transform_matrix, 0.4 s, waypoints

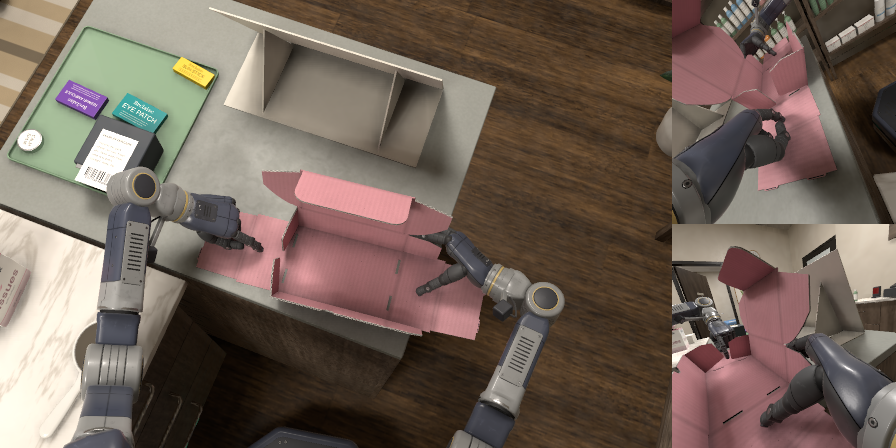R 561 -140 927, -14 84 -52, 82 39 42, 96, tips 15 -12 123, 21 107 124, 4 107 126, -13 107 122, -28 105 102. L 544 217 890, 1 -8 -100, -11 99 -8, 0, tips 32 -78 94, 29 -110 121, 5 -40 64, -10 -38 59, -22 -38 55. Base. Camera 190 -58 2096, 33 6 -94, 19 -98 0
right matrix: -0.558 0.818 -0.140 0.561 0.365 0.393 0.844 -0.140 0.745 0.420 -0.518 0.927; gripper: 0.096; thumb: 0.015 -0.012 0.123; index: 0.021 0.107 0.124; middle: 0.004 0.107 0.126; ring: -0.013 0.107 0.122; little: -0.028 0.105 0.102
left matrix: -0.993 -0.115 0.010 0.544 -0.115 0.990 -0.081 0.217 -0.001 -0.082 -0.997 0.890; gripper: 0.000; thumb: 0.032 -0.078 0.094; index: 0.029 -0.110 0.121; middle: 0.005 -0.040 0.064; ring: -0.010 -0.038 0.059; little: -0.022 -0.038 0.055
base: 0.000 0.000 0.000

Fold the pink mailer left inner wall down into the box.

right matrix: -0.556 0.819 -0.137 0.555 0.367 0.391 0.844 -0.139 0.746 0.419 -0.518 0.909; index: 0.022 0.107 0.124; ring: -0.013 0.106 0.122; little: -0.028 0.104 0.103
left matrix: -0.992 -0.127 0.005 0.543 -0.127 0.992 -0.024 0.218 -0.002 -0.025 -1.000 0.879; thumb: 0.032 -0.077 0.095; index: 0.025 -0.094 0.126; middle: 0.005 -0.040 0.065; little: -0.022 -0.037 0.055
base: 0.000 0.000 0.001
